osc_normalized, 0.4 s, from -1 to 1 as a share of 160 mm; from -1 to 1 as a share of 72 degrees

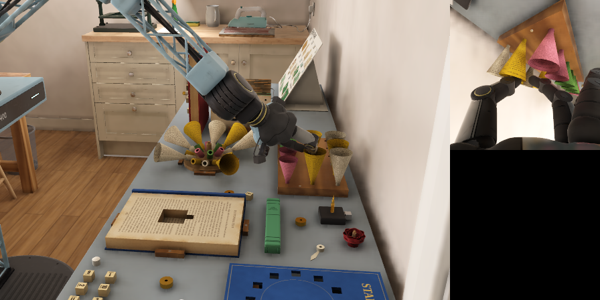R 982 -138 938, 66 44 -60, -67 70 -23, 13, tips 0 -19 176, 30 122 159, 0 17 178, -30 122 159. Base. Camera 831 -1224 1379, -4 92 -38, 100 4 0

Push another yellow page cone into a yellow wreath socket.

[0.002, -0.006, -0.028, 0.000, 0.000, 0.000, 1.00, 0.000, 0.028, 0.000, 0.000, 0.000, 0.000, 0.000, -0.036, 0.001, 0.000, 0.000, 0.000, 0.000, 0.000, 0.000]
